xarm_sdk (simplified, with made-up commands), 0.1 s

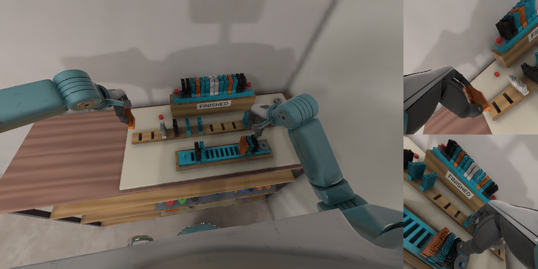R 456 -257 901, -1 1 -100, 100 -1 -1, 39, tips 15 10 125, 16 84 125, 6 43 74. L 546 198 951, 0 0 -100, -100 0 0, 29, tips 15 -17 124, 15 -76 125, 6 -45 63. Base. Camera 133 -11 1369, 56 -9 -82, -15 -99 0
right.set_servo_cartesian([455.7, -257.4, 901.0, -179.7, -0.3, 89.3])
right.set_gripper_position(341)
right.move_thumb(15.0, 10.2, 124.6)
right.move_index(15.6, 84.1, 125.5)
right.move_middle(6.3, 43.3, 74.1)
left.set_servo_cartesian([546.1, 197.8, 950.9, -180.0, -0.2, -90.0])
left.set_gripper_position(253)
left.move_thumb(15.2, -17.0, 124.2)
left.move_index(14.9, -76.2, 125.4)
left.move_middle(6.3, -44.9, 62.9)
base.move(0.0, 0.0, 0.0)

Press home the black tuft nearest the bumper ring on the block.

right.set_servo_cartesian([458.2, -257.8, 903.0, -179.8, -0.3, 89.3])
right.set_gripper_position(347)
right.move_thumb(15.0, 9.7, 123.9)
right.move_index(15.6, 84.3, 125.5)
right.move_middle(6.3, 43.4, 74.2)
left.set_servo_cartesian([544.5, 194.0, 952.9, -180.0, -0.2, -89.9])
left.set_gripper_position(115)
left.move_thumb(16.2, -32.7, 121.3)
left.move_index(16.9, -60.4, 122.4)
left.move_middle(6.3, -44.9, 62.8)
